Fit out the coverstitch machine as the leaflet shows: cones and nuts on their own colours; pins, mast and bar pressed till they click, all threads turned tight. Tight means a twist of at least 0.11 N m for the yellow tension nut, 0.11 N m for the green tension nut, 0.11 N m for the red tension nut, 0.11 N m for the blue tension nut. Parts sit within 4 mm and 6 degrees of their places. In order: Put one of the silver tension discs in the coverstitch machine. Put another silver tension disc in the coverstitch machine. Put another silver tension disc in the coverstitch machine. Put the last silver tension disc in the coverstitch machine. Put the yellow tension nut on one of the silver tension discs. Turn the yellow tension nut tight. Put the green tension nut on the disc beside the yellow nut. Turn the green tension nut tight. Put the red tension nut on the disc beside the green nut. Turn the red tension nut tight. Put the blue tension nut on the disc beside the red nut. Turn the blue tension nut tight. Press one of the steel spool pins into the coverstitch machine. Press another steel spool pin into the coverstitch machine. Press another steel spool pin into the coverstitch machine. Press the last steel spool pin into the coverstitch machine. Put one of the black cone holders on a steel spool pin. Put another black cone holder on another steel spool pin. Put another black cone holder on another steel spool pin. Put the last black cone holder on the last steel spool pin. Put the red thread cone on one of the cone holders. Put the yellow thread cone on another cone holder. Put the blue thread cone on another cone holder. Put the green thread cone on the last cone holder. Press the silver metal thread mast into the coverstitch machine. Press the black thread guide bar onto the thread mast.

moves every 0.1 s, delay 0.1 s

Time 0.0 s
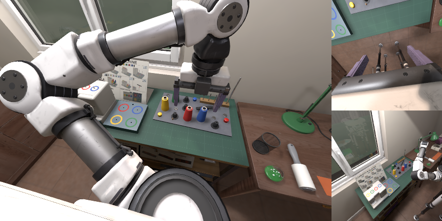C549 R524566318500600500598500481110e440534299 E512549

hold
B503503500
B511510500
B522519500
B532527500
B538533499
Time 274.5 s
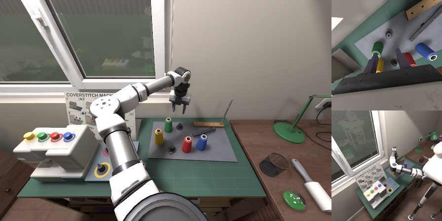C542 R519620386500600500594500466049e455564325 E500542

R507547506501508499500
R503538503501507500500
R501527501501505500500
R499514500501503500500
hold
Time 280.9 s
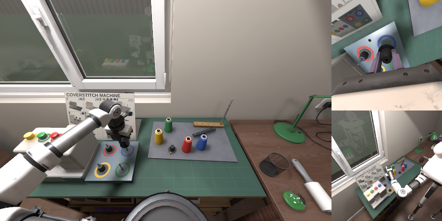C542 R446632339500600500598500481028e412571256 E500542

hold
R500513500
R500526500
R501533500
R500531500e501519502
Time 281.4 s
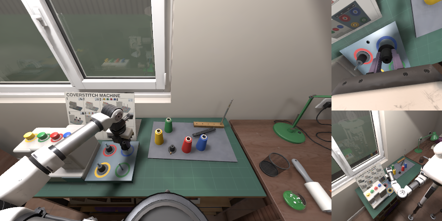C542 R446639339500600500598500481028e412574256 E500542

R500522500
R500513500
R500506500500499500500
R500503500500499500516
hold
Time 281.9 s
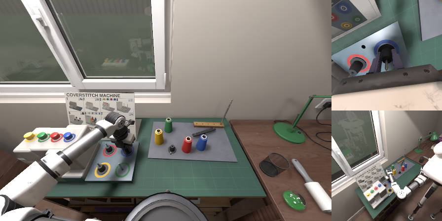C542 R446648339500600500598500481028e412580256 E500542

hold
hold
hold
hold
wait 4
R500488500
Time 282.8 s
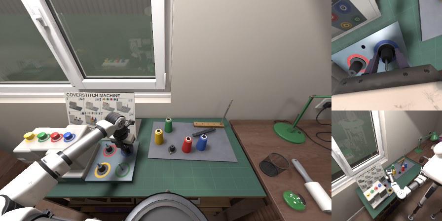C542 R446648339500600500598500482044e412580256 E500542

R500474500
R500461500500501500500
R501453500
R505448501500503500500
R510447501499505500505
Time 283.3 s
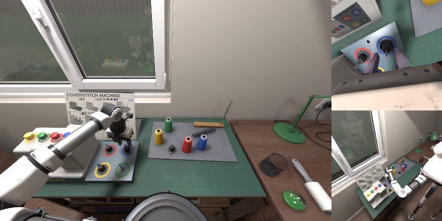C542 R446633339500600500598500481044e412572256 E500542

R519451501499507500500
R528456503500508500500
R539467504500510500500
R547480505500511500500
R552494505500512499500
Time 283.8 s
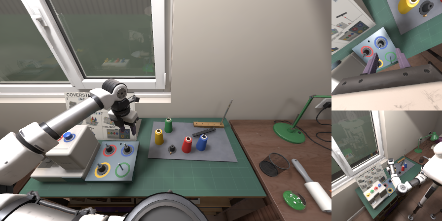C542 R458609340500600500595500468049e414559263 E500542

R554505505500512499500
R552515505500513500500
R550521505500513500500
R547527504500513500500
R544532504500513499500
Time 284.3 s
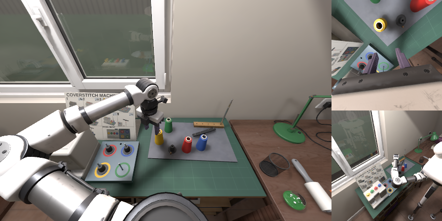C542 R486612343500600500585500447049e420559283 E500542

R540537504500512499500
R536540503500510500500
R529542502500509500500
R521541502500507499500
R513534502500505499500
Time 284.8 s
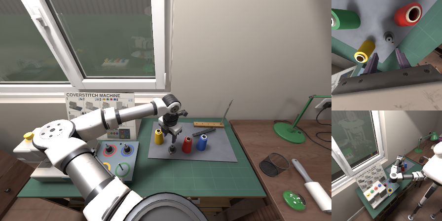C542 R506632345499600499572500431049e429568301 E500542

R506524501501503500500
R502513500501502500500
hold
hold
hold
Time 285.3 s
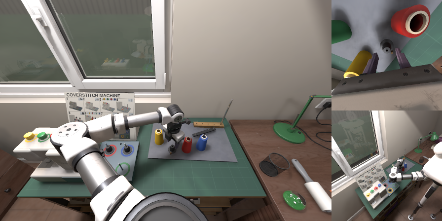C542 R509644346500600500568500427049e431574304 E500542

R499508500
R499518499
R499525499e499516499
R500526500
R500520500
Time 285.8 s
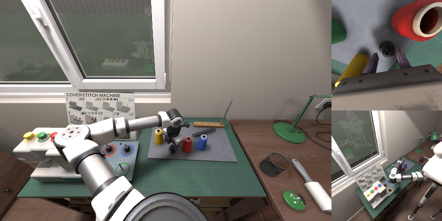C542 R509651346500600500568500427049e431577304 E500542

R500512500
hold
hold
R500500500
R500500500500500500493
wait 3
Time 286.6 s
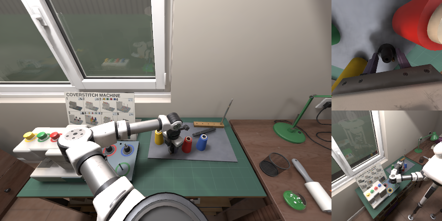C542 R509655346500600500568500427049e431580304 E500542

hold
R500500500500500500493
hold
R500500500500500500493
hold
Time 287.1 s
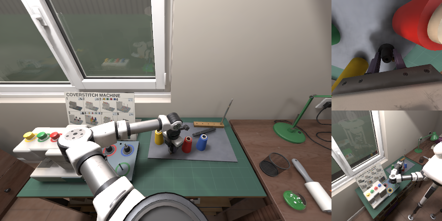C542 R509655346500600500568500427031e431580304 E500542

R500500500500500500493
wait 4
R499489500500499500500
R497478498
R488469494500496500500
R478467489500493500500
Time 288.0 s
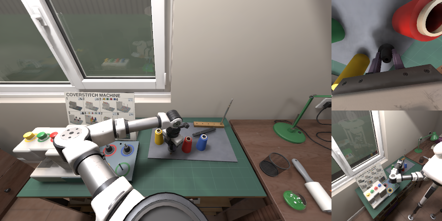C542 R508649345500600500569500428030e431578304 E500542

R468468484500491500500
R462472481499489500500e475486458
R459476480499486500500e476489453
R458479479500484500500e479488449
R457482478500484501500e482491448
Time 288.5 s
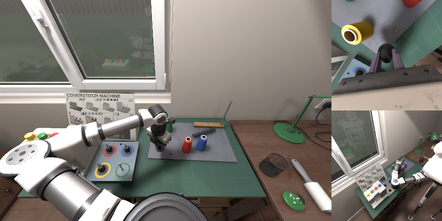C542 R490635336501600500583500444030e419569285 E500542

R456483478499483501500e485492447
R455485477499483500500e489491444
R455488477500483500500
R454489477500484500500
R455491478499486500500
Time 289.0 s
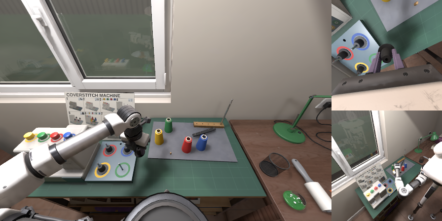C542 R467626323500600500596500472030e412565254 E500542

R457496479499488500500
R461500481500489501500
R472505486500492501500
R483509491500495501500
R492507496
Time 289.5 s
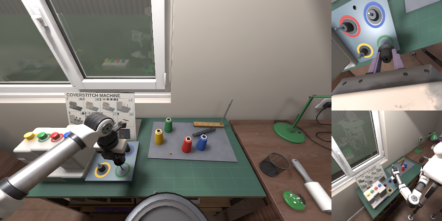C542 R448626313500600500600500491030e414565231 E500542

hold
R500500500
hold
R500501500
R500505500
R501510500
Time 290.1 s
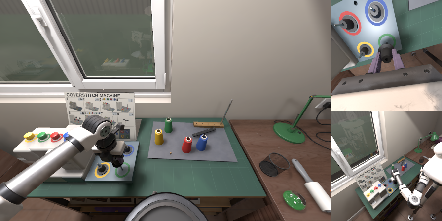C542 R446628312500600500600500492030e414566229 E500542

R501511501
R500510500
R500505500
hold
R500500500
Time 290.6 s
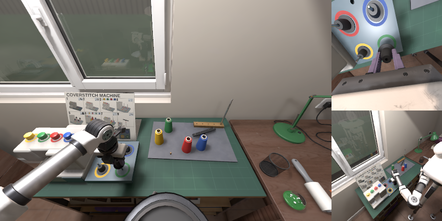C542 R447632312500600500600500492030e414568229 E500542

hold
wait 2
R500513500
R500526500
R500532501
R500530501
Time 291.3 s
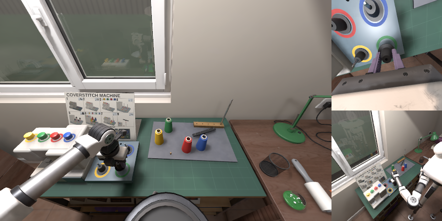C542 R446639312500600500600500492030e414570229 E500542

R500523500500500500500
R500514500
R500506500
R500502500500500500514
R500501500
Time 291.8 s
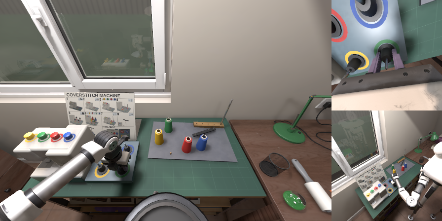C542 R447648312500600500600500492030e413575231 E500542

hold
hold
hold
hold
R500488500e500498498
R500475500
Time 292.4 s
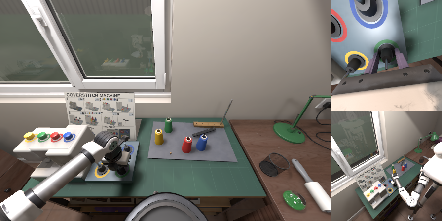C542 R447648312500600500600500492044e413575231 E500542

R500462500
R502454500
R506450502500499500500
R512450504500498499520
R522453509500497499500
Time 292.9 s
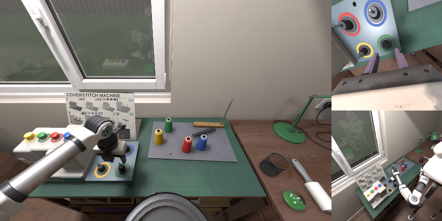C542 R448625313500600500600500493044e414566230 E500542

R531459512500497500500
R539469515499496500500
R545478517499495500500
R549487519500495500500
R550494520500495499500
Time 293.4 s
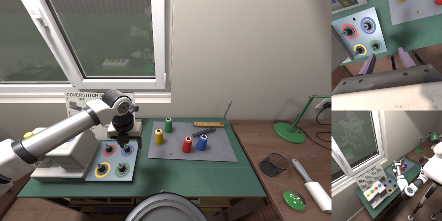C542 R467608321499600500600501500064e414553246 E500542

R550501519500494499500
R550505519500494499500
R550508519500494500500
R550511520500494500500
R549513519501495500500e523503555
